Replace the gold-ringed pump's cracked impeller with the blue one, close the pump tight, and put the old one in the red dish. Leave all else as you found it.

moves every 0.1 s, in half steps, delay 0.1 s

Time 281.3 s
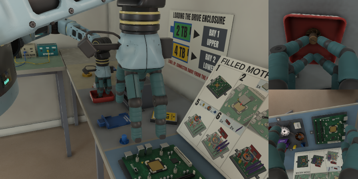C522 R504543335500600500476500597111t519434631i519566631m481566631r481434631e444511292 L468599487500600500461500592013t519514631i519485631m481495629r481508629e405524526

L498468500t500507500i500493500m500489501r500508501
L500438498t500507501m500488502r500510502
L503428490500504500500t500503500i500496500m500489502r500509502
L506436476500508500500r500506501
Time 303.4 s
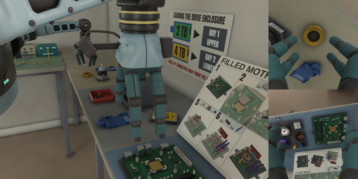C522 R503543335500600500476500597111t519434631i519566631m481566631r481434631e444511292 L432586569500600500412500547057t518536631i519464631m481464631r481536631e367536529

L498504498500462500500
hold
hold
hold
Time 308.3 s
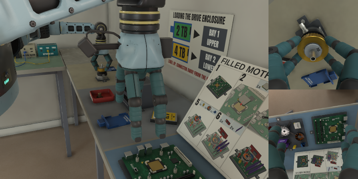C522 R504543335500600500476500597111t519434631i519566631m481566631r481434631e444511292 L457589555500600500401500516040t519527630i519471631m481471631r481528630e384532530

L498498498500560500500i502543479m502543479r502459480e504494498
L498498498500596500500i502543479m502543479r502459480
L498498498500620500500i502543479m502543479r502459480
L498498498500628500500i502543479m502543479r502458480
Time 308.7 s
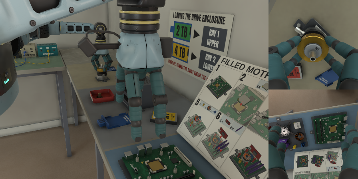C522 R504543335500600500476500597111t519434631i519566631m481566631r481434631e444511292 L457589555500600500410500544040t519527630i519471631m481471631r481528630e384532530

L498500498500630500500i502543478m502543478r502458479
L498500498502632500500i502543478m502543478r502458479
L498498498502632500500i502543479m502543479r502458480
L498498498502632500500i502543479m502543479r502458480
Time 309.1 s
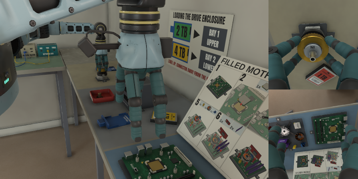C522 R504543335500600500476500597111t519434631i519566631m481566631r481434631e444511292 L457589555500600500477500597040t519527630i519471631m481471631r481528630e384532530

Re502500502 L498498498500630500500i502543479m502543479r502458480e506494500
L498498498500630500500i502543478m502543478r502458479
L498498498500632500500i502543478m502543478r502458479
L498500498502632500500i502543478m502543478r502458479
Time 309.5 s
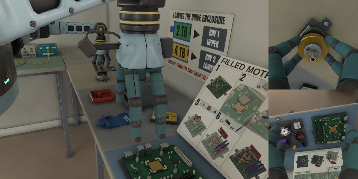C522 R504543335500600500476500597111t519434631i519566631m481566631r481434631e444511292 L457589555500600499544501590040t519527630i519471631m481471631r481528630e384532530

L498500498502632500500t499474491i502543479m502543479r502458480
L498498498502632500500i502543479m502543479r502458480
L498498498500632500500i502543478m502542478r502458479
L496498498500632500500i502543478m502542478r502458479
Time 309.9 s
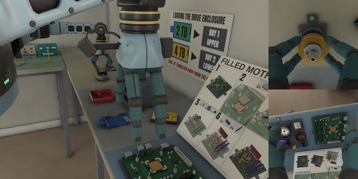C522 R504543335500600500476500597111t519434631i519566631m481566631r481434631e444511292 L457590555500600500598500522040t520527630i519471631m481471631r481528631e384532530

L496500498500630498500i502543478m502542478r502458479
L496500498500630498500i502543479m502542479r502458480e500496498
L498498498500630498500i502542478m502542479r502458479
L498498498500632500500i502542478m502542479r502458479
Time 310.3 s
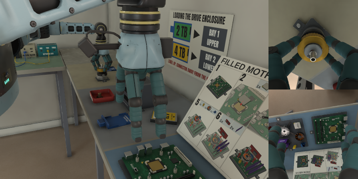C522 R504543335500600500476500597111t519434631i519566631m481566631r481434631e444511292 L457590555500600500584500446040t520528630i519471631m481471630r481528631e384532530

L498498498500632500500i502542479m502542479r502458480
L498498498500632500500i502542479m502542479r502458480
L498500498500632500500i502542479m502542479r502458479
L496500498500630498500i502542479m502542479r502458479
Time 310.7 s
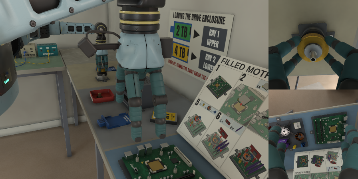C522 R504543335500600500476500597111t519434631i519566631m481566631r481434631e444511292 L457590555500600500521500402040t520527630i519471631m481471631r481528631e384532530

L498498500498630498500i502542479m502542479r502458479
L498498500498624500500i503542479m503542479r503458479
L498498500500588500500i503542479m503542479r503458479
L498498498500546500500i503542479m503542479r503458479
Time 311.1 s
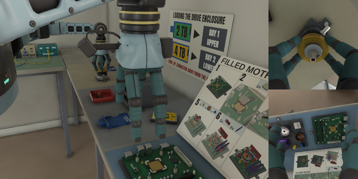C522 R504543335500600500476500597111t519434631i519566631m481566631r481434631e444511292 L457590555500600500455500411040t520527630i519471631m481471631r481528630e384533530

Li503542479m503542479r503458479
Li503542479m503542479r503458479
Li503542479m503542479r503458479
Li503542479m503542479r503458479
Lt499486497i502524493m502523493r502477493
L498498500500496500500t500501500i500501500m500501500r500501500
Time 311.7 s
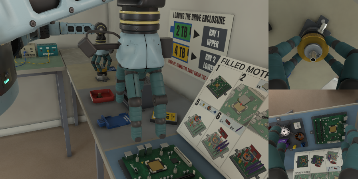C522 R504543335500600500476500597111t519434631i519566631m481566631r481434631e444511292 L457590555500600500438500422040t520528630i519471631m481471631r481528630e384533530

L498500500500492500500t500502500i500498500m500498500r500502500
L498500498500486500500t500504500i500496500m500496500r500504500
Re502500502 L498500498500462500500e502492500
L498500498500422500500m500498500
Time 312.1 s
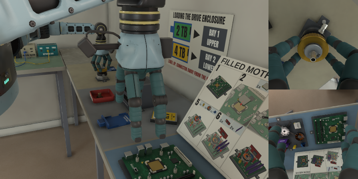C522 R504543335500600500476500597111t519434631i519566631m481566631r481434631e444511292 L457590555500600500441500419047t520531630i519468631m481468631r481532631e384533530

L498498500500390500500i500499500m500499500
L498498500500372500500
L498498500500368500500t500501500i500499500r500501500
L498498498500366500500t499502500
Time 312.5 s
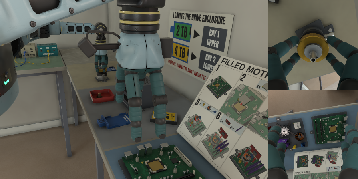C522 R504543335500600500476500597111t519434631i519566631m481566631r481434631e444511292 L457590555500600500503500400050t520532630i519467631m481466631r481533631e384532530

L498498498502366500500
L498498498502366500500
L498498500500366500500m500499500
L498498500500366500500e502496498
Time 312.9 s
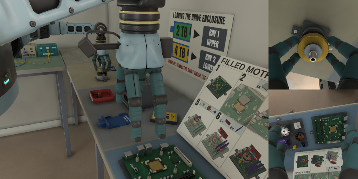C522 R504543335500600500476500597111t519434631i519566631m481566631r481434631e444511292 L457590555500600500574500433052t519534630i519466631m481466631r481534631e384532530

L498498500500366500500
L498498498500366500500
L498500498500366500500
L498500498500366500500
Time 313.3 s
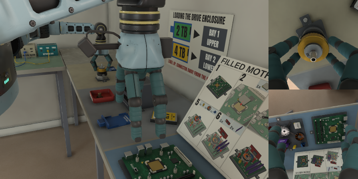C522 R504543335500600500476500597111t519434631i519566631m481566631r481434631e444511292 L457590555500600500600500508052t519534630i519466631m481466631r481534631e384532530

L498498500500366500500
L498498500500366500500
L498498498500364500500e506494498
L498498498500364500500
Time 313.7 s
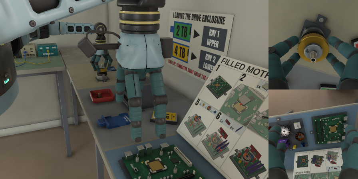C522 R504543335500600500476500597111t519434631i519566631m481566631r481434631e444511292 L457590555500600500571500571052t519534630i519466631m481466631r481534631e384533530

L500498498500366500500
L498500498500366500500
L498500500500366500500
L498498500500366500500
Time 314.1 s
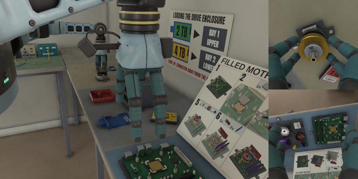C522 R504543335500600500476500597111t519434631i519566631m481566631r481434631e444511292 L457590555500600500487500599052t519534630i519466631m481466631r481534631e384532530

L498498500500366500500
L498498498500366500500
L498498498500390500500
L498498498498432500500
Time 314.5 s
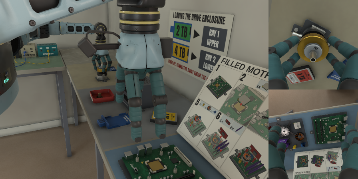C522 R504543335500600500476500597111t519434631i519566631m481566631r481434631e444511292 L457590555500600500420500560052t519534630i519466631m481466631r481534631e384532530

hold
hold
hold
hold
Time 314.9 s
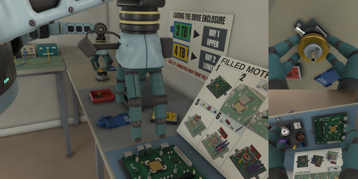C522 R504543335500600500476500597111t519434631i519566631m481566631r481434631e444511292 L457590555500600499409500542052t519534630i519466631m481466631r481534631e384532530

L500498500502510500500t500495500i500505500m500505500r500495500
L500498500502526500500
L500498498500562500500i500505500
L498500498500598500500t500500501i500501500m500500501r500500501
L498500498500622500500t500489498i500517496m500517496r500483496
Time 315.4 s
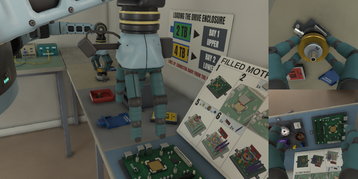C522 R504543335500600500476500597111t519434631i519566631m481566631r481434631e444511292 L457590555500600500417500556046t519531630i519469631m481469631r481531631e384533530

L498500500500632500500t500478493i500533488m500533488r500466488
L498500500500634500500t500470488i500543479m500544479r500456478
L498498500500634500500t499472489m500542480r500457479
L498498498500634498500i500542479
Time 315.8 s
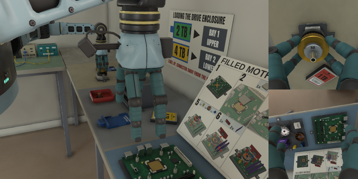C522 R504543335500600500476500597111t519434631i519566631m481566631r481434631e444511292 L457590555500600500478500597040t520528630i519471631m481471630r481528631e384533530

L498498498500634500500
L498498498500634500500t499474490
Re502498502 L498498498500634500500e504494500
L498498498500634498500
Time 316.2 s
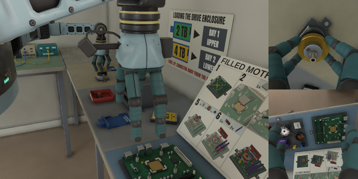C522 R504543335500600500476500597111t519434631i519566631m481566631r481434631e444511292 L457590555500600500546501589040t519527630i519471631m481471631r481528630e384533530

L498498498500634498500
L498498498500634498500
L498498498500636500500
L498498498500636500500
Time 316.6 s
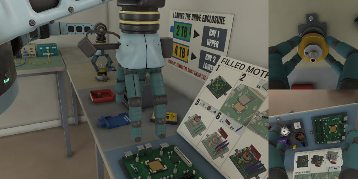C522 R504543335500600500476500597111t519434631i519566631m481566631r481434631e444511292 L457590555500600499598500518040t520527630i519471631m481471631r481528630e384533530

L498498498500634498500
L498498498500634498500
L498498498500634498500
L498498500500634500500
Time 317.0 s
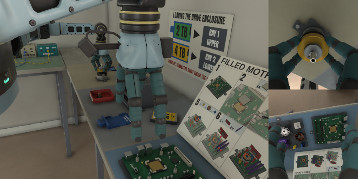C522 R504543335500600500476500597111t519434631i519566631m481566631r481434631e444511292 L457590555500600500581500441040t520527630i519471631m481471630r481528630e384533530

L498498500500634500500e504496498
L498498500500634500500
L498498500500634498500
L498498500498634498500
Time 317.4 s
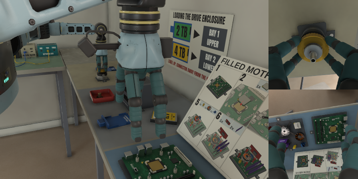C522 R504543335500600500476500597111t519434631i519566631m481566631r481434631e444510292 L457590555499600500513500401040t520527630i519471631m481471631r481528630e384533530

L498498500498628500500
L500498498500590500500
L500498498500548500500
hold
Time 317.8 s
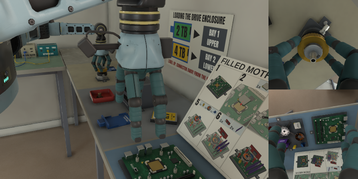C522 R503543335500600500476500597111t519434631i519566631m481566631r481434631e444510292 L457590555500600500448500415040t520527630i519471631m481471630r481528630e384533530

hold
hold
hold
L498498500500496500500t499486497i501523493m501523493r500477493
L498498500500492500500t501500500i500499500m500501500r500499500
